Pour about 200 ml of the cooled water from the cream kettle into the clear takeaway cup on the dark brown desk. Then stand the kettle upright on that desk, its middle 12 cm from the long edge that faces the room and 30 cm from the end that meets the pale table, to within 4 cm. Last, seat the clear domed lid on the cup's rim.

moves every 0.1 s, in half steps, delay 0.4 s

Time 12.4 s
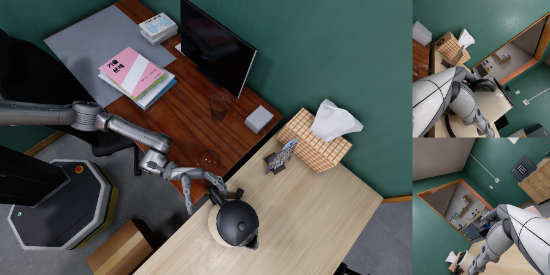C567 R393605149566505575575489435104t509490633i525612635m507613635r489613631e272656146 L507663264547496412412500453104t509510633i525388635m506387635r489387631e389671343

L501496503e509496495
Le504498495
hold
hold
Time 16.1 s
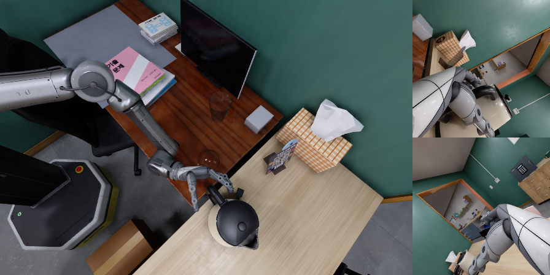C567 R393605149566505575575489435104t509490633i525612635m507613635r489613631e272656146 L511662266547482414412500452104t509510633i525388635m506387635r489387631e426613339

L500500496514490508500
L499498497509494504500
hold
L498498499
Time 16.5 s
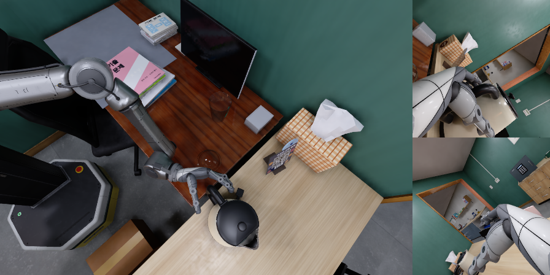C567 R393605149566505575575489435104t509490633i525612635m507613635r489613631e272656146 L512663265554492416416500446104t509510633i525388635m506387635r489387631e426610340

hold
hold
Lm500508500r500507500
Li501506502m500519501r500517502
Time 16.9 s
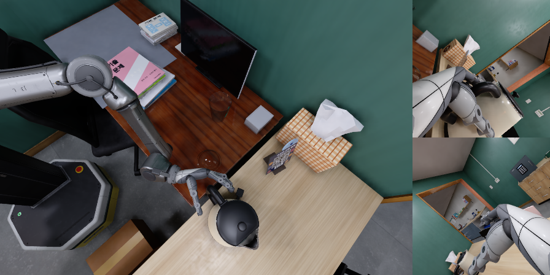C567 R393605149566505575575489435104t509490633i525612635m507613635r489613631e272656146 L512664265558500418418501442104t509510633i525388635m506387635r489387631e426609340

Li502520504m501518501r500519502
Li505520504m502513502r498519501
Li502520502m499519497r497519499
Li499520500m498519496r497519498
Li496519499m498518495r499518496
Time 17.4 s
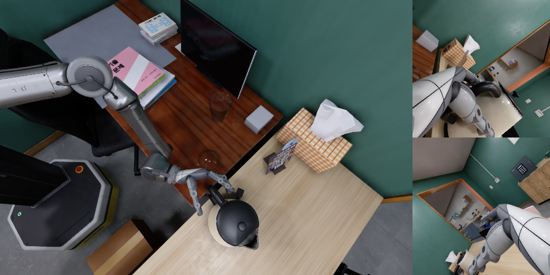C567 R393605149566505575575489435104t509490633i525612635m507613635r489613631e272656146 L512664265558500418418501442098t509510633i526392636m507401636r489399633e426609340

Li496519497m499517493r501518495
Li497519496m500516492r502517493
Li498519494m500516491r502516492
Li498517493m500514490r502515491
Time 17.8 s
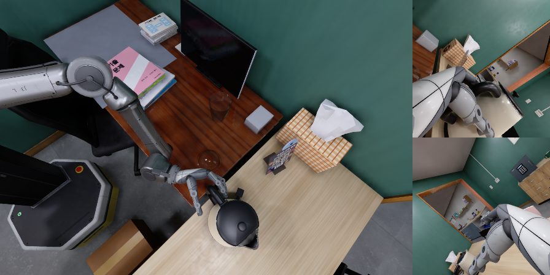C567 R393605149566505575575489435104t509490633i525612635m507613635r489613631e272656146 L512664265558500418418501442072t509510633i527421639m506424633r485424632e426609340

Li498513494m500513489r502514490
Li499506496m500511493r501511491
Li499505496m500511488r501512488
Li499506495m500510487r501511488
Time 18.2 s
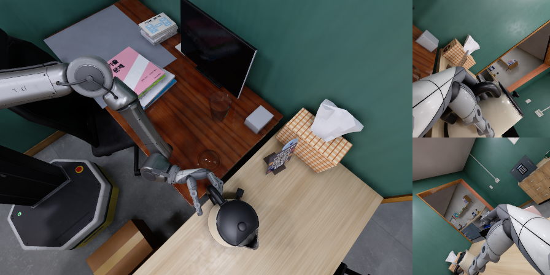C567 R393605149566505575575489435104t509490633i525612635m507613635r489613631e272656146 L512664265558500418418500442049t509510633i524445634m505445623r488446622e426609340

Li499509493m501509487r502510487
Li499509493m501508486r502509487
Li499504495m501507486r503508486
Li500501496m500506486r503507486
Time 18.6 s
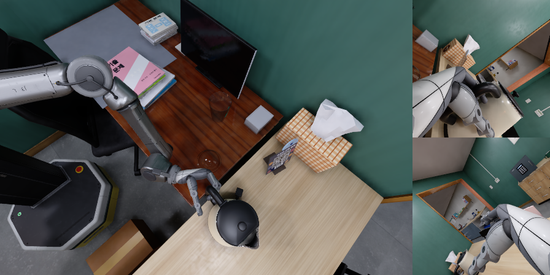C567 R393605149566505575575489435104t509490633i525612635m507613635r489613631e272656146 L513664265558500418418500442037t509510633i522454628m505460609r489462609e426609340

Li500500497m500505486r502506486
Li500502496m499504486r500505486
Li500502495m499501490r497504486
Li500502495m499500494r496501490
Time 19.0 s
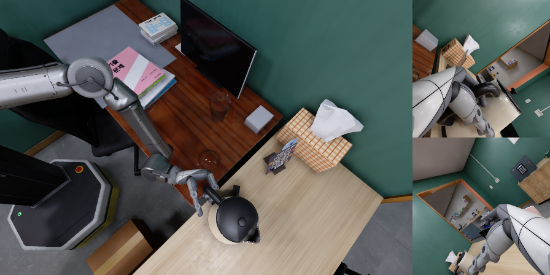C567 R393605148566505575575489435104t509490633i525612635m507613635r489613631e272656146 L513664264558500418418501442028t509510633i521463620m506470593r492472594e426609340

Li500502495m500500496r496498496
Li500502495m500500496r498495501
Li500502495m499500495r499496501
L499498502i500501495m499500495
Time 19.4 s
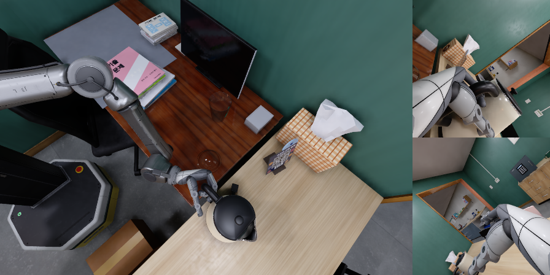C567 R393605149566505575575489435104t509490633i525612635m507613635r489613631e272656146 L513664264558500418418501442025t509510633i521465614m505474579r491477579e426609340

L501498496i499501495m499500494r499499499
L505498493i499500495m500500495r499498500
L507496488i500500495m500500495r499498500
L508496486i500500495m500500496
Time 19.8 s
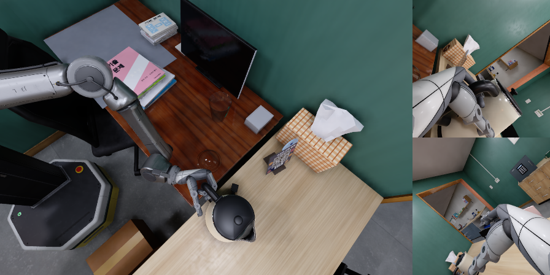C567 R393605149566505575575489435104t509490633i525612635m507613635r489613631e272656146 L513664264558500418418500442024t509510633i521468607m505473576r488473578e426609340

L508496484i500500494
L507496488i500500495
L504496491i500500495
Li500499495
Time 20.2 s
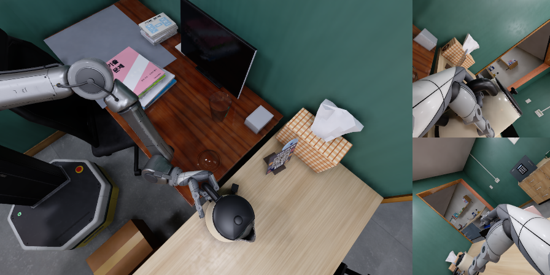C567 R393605149566505575575489435104t509490633i525612635m507613635r489613631e272656146 L514664262558500418418501442023t509510633i520468600m504473569r487470578e427610339

L499496497i500499495
L498496499i500499495
Li501499495
Li501499495
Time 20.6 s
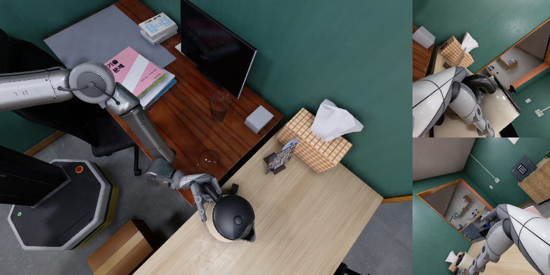C567 R393605149566505575575489435104t509490633i525612635m507613635r489613631e272656146 L516664260558500418418501442023t509510633i520468593m504473567r487470578e427611337

Li500498495
Li500498496m501493505r502497495
Li500498495r503498494
Li500498495m501493504r503497494
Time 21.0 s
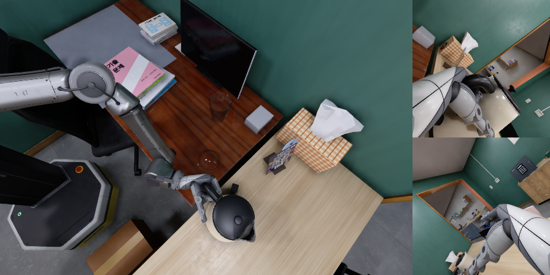C567 R393605149566505575575489435104t509490633i525612635m507613635r489613631e272656146 L516664260558500418418501442024t509510633i521466586m504473567r487470578e427611336

Li500498496m501493502r501497495
Li501497496m500494501r500497496
Li501497496m500495499r500496496
Li501497496m500496497r500496496
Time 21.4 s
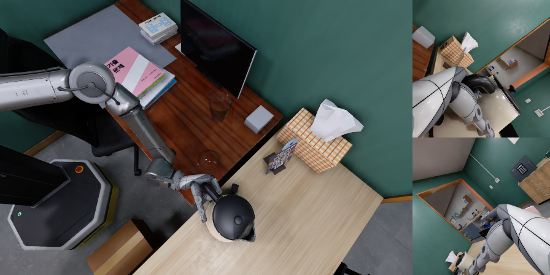C567 R393605149566505575575489435104t509490633i525612635m507613635r489613631e272656146 L516664260558500418418501442029t509510633i521464580m505467571r489468572e427611336

Li500497496m500496497r500496497
Li500497497r499496497
Li500496497r499496497
Lm500499499r499496496
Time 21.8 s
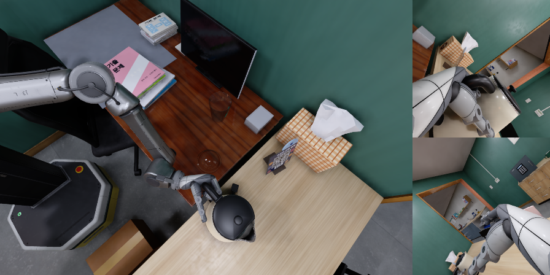C567 R393605149566505575575489435104t509490633i525612635m507613635r489613631e272656146 L516664260558500418418501442034t509510633i522460574m506459571r490463567e427611336

L497498501500500500500i501497498
Li501497497m501499499r500497496
L497496501m501500499r500497495
L497490503i501498497r501497495
L497482503
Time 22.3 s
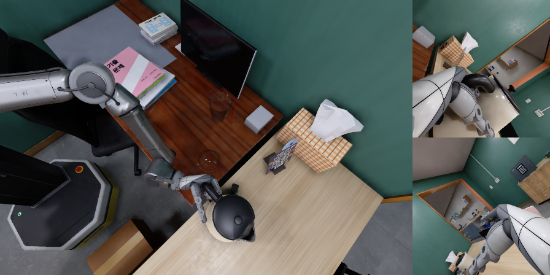C567 R393605149566505575575489435104t509490633i525612635m507613635r489613631e272656146 L516664260558500418418500442038t509510633i522455570m506456569r489460564e427611336

L497466503
L497450501
L494436504i499502500m499501501r499499500
L490430509500498500500i498504499r499498500
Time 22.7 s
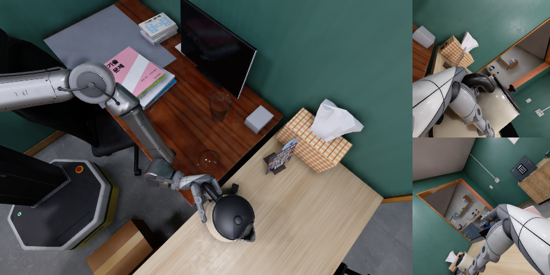C567 R393606149566505575575489435104t509490633i525612635m507613635r489613631e272656146 L516664260558500418418500442039t509510633i523453568m507456568r490460564e427611336

L482424523501498503500i498505496m498501501r499498500
L475426537501496503500i499502492m499500499r499497498
L466424553502494501500i500500490m500499497r500497496
L458428563502492501500i502500490m501498495r501497495
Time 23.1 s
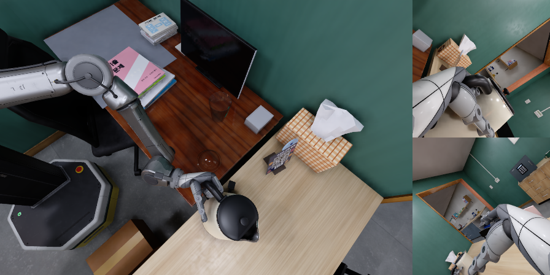C567 R394605149566505575575489435104t509490633i525612635m507613635r489613631e272656145 L516655260558500419419500442038t509510633i522454573m506457570r489460564e427606339

L454430572501492503500
L453432576499492502500i501496497m501499499r501500498
L451440580501492503500i501494500m502498499
L452448584501490503500i500493501m502498498r500500497
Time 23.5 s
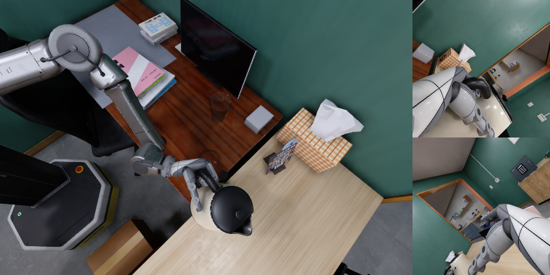C567 R393605149566505575575489435104t509490633i525612635m507613635r489613631e272656146 L511643269561503421421500439036t509510633i521458572m505458570r488459565e423594348

L449458592500490504500i500494500m502498496r500499495
L449466596500490504500i500495498m500498495r500498494
L448474600503490503500i499497496m499499494r499498493
L447478602503488503500
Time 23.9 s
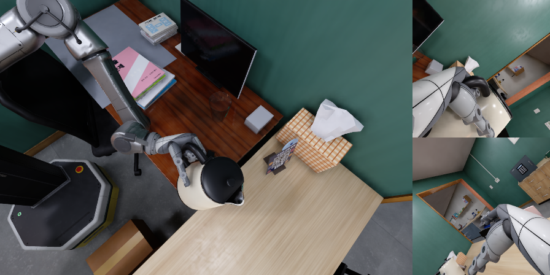C567 R393605149566505575575489435104t509490633i525612635m507613635r489613631e272656146 L502631285566506425425498434038t509510633i522457572m506456571r490460565e413580360

L444478603502488505500e439448523
L447478602500488504500e437452524
L448478604500488504500
L449482602502488505500
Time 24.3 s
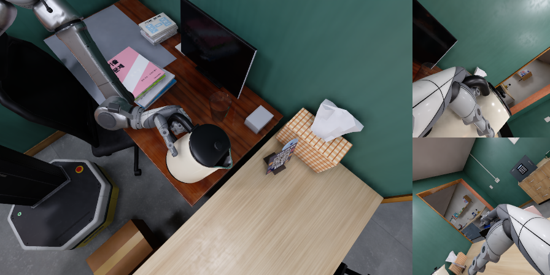C567 R393605149566505575575489435104t509490633i525612635m507613635r489613631e272656146 L492626305571510431430497428038t509510633i522456572m506456570r489460564e401566368

L451484601504488506500
L456484601504488506500
L460488602502486505500
L460490600502486505500e456472502
